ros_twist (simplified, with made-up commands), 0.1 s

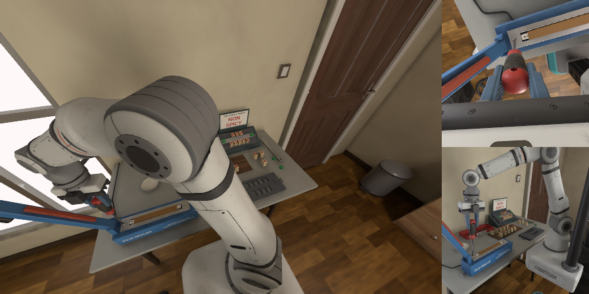R 352 418 264, 0 1 -100, -19 -98 -1, 31. Base. Camera 3 123 724, 70 -24 -67, -33 -94 0

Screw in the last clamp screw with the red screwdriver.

twist: {linear: {x: 0.008, y: 0.005, z: 0.000}, angular: {x: 0.00, y: -0.08, z: 2.25}}
gripper: {position: 0.000}
cmd_vel: {linear: {x: 0.000, y: 0.000}, angular: {z: 0.00}}
